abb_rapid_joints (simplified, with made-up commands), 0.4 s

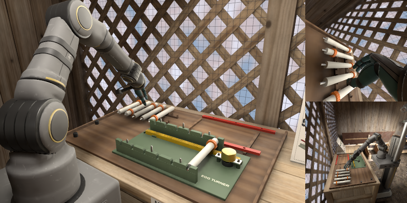R joints -28 37 -14 95 -74 -11 53, 610 191 963, 34 -11 -94, 73 66 19, 31, tips 13 18 105, 18 61 106, 3 61 105. Torso joints 593. Base. Camera -118 -438 1300, 74 59 -34, 61 -79 -4
MoveAbsJ [-28.2,37.3,-13.7,95.2,-74.1,-10.7,53.4], v10, fine, tool0;
g_MoveTo 31.0;
Set_thumb [12.6,17.6,104.7];
Set_index [17.8,61.2,105.8];
Set_middle [3.2,61.3,105.2];
Set_torso [593.2];
Set_base [0.0,0.0,0.0];

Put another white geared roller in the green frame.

MoveAbsJ [-26.5,56.0,-11.0,64.7,-98.2,-29.4,51.4], v400, fine, tool0;
g_MoveTo 30.9;
Set_thumb [12.7,17.4,104.7];
Set_index [17.8,61.3,105.8];
Set_middle [3.2,61.3,105.1];
